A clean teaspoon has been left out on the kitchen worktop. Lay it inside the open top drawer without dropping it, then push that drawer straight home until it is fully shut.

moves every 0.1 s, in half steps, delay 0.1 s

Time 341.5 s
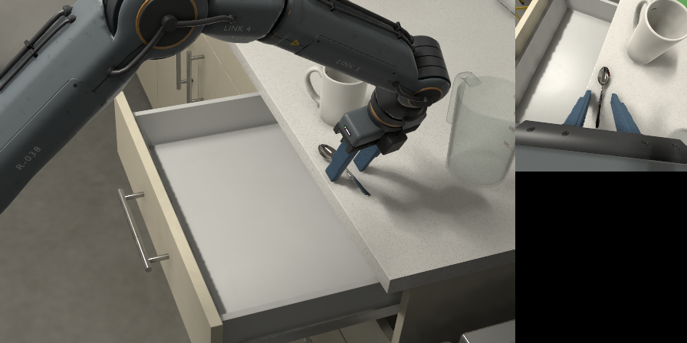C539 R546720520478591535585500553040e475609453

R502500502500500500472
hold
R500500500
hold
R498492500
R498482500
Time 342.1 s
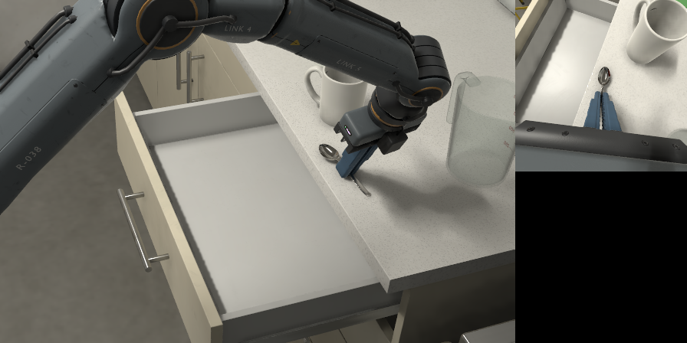C539 R546720521478591535585500553006e475609453

R494466497
R488456495
R486460495
R488472495
hold
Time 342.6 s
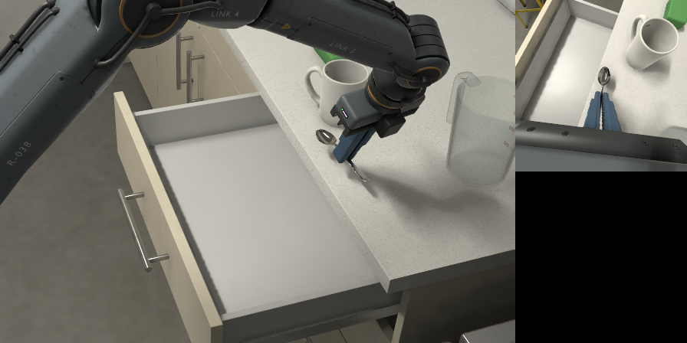C539 R543711520479591535585500553006e472605452

hold
R500500500
hold
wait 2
R488498501500506500500
R474498500500516500500
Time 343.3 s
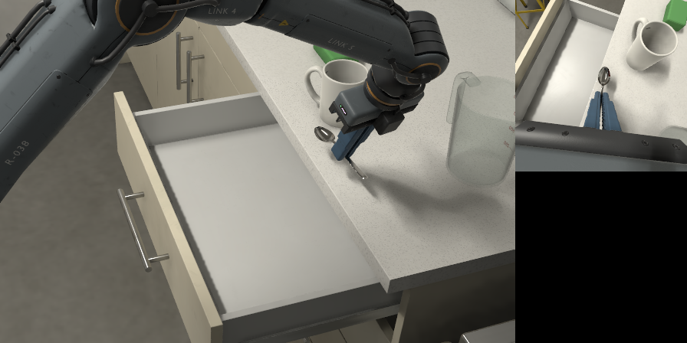C539 R543710519478591535585500553006e471604451

R466496499500532500500
R466498499500546500500
R466496499500556500500
R466496499500560500500
R468496497500560502500
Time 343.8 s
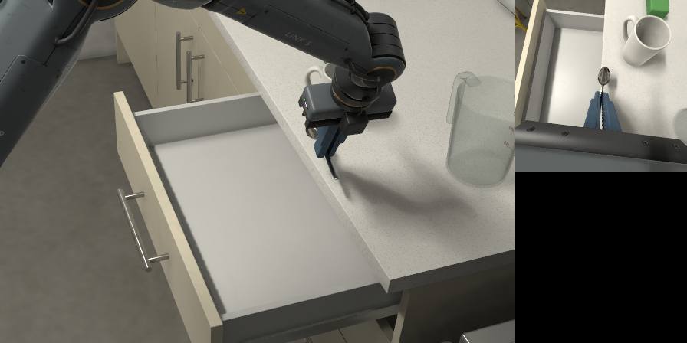C539 R535709520491591541597499523006e459594447

R468496497500558502500
R466498495500558500500
R466498495498560500500
R466500495498560500500
R466502495500560500500
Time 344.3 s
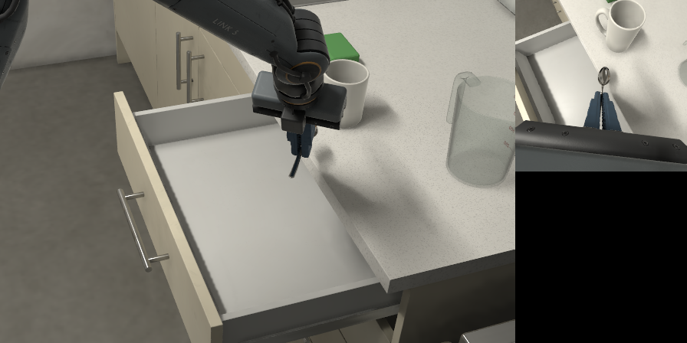C539 R526709519514591540595500468006e443585443

R469504493500556500500
R471506493500552502500
R472510495500550502500
R474512494500550502500
R476514494500550500500
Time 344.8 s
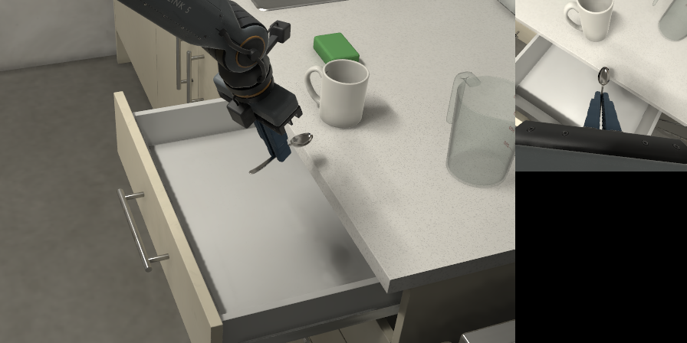C539 R518710518531591528568500427005e433581442

R477520492500552500500
R476526494500552500500
R479542492500550502500
R479562492500544500500
R484588495500530500500
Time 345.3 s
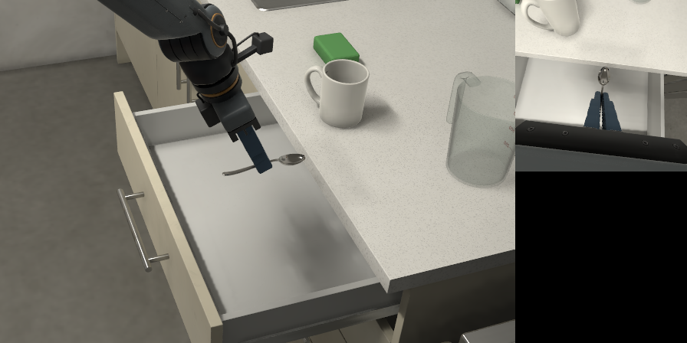C539 R512717516540591512529500404005e431582447

R492604499
R498608502
R500602500
R500586500
R502570500
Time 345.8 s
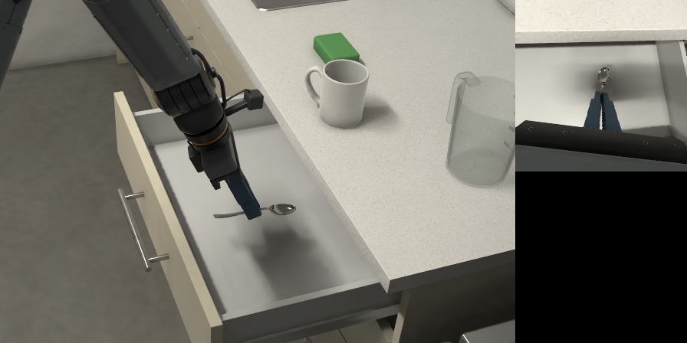C539 R510743516541591506516500401005e442592463

R500548500
R500532500
R500518500
R502510500500500500523
hold
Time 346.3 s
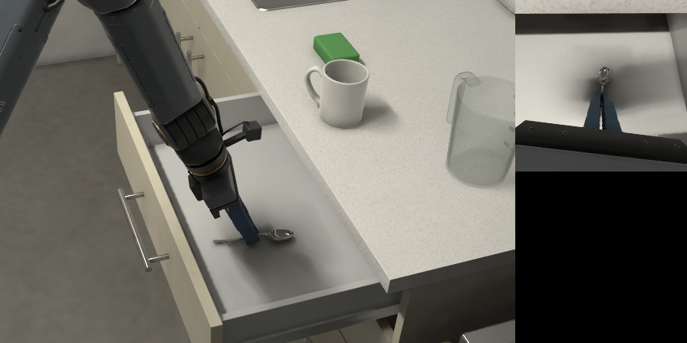C539 R510755516541591507516500401005e447599470

R500502500
hold
hold
hold
hold
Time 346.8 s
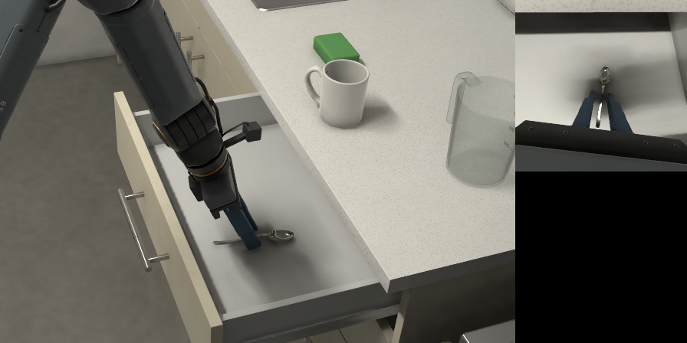C539 R510755516541591507516500401028e447599470

hold
R498488498
R494470497
R488438497
R484414497500500500496
R474400496500496500500
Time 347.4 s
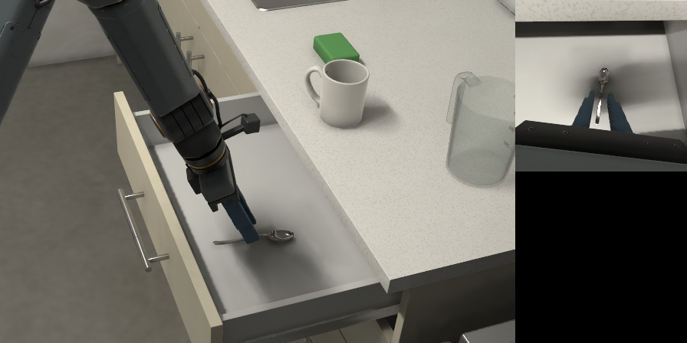C539 R509749516541591507516500401028e444595466

R460402494500492502490
R439416490500490504500
R421436487500490504495
R405462483498490504500
R395482480498490504496
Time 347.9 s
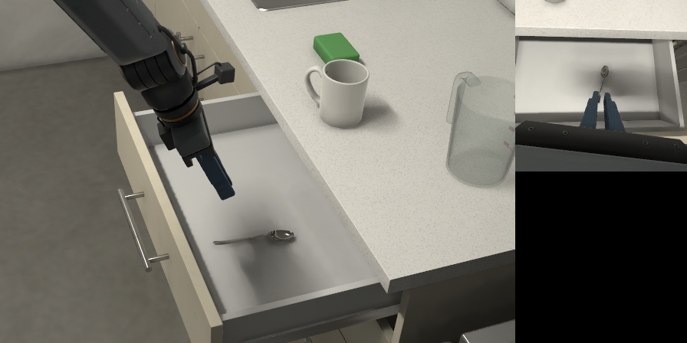C539 R496726514539591510522501403014e427582449

R391496482498490504500
R391500480500488502500
R389506480500488504500
R391514480498490504491
R405540483498494504500
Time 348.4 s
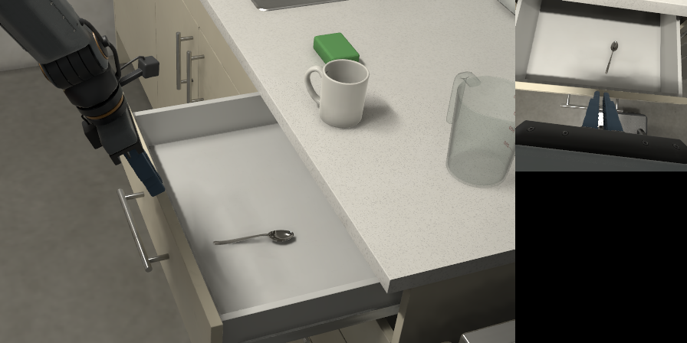C539 R467723509537592513532500405009e414577437

R425566487500496502500
R455590492
R480600496
R502596502
R514580505500500502500
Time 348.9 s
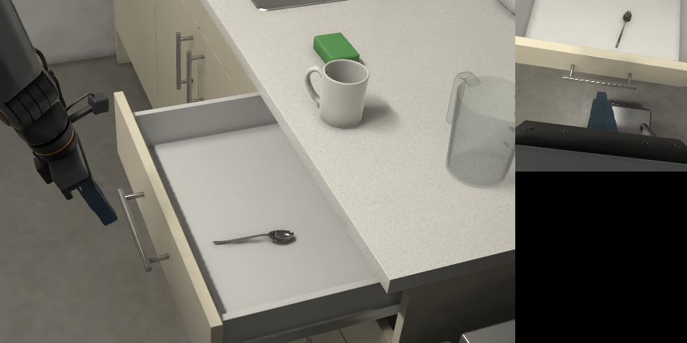C539 R451741507536592513535500406000e414581451

R527550511
R537524514
R542508518
R546502520
R562498526
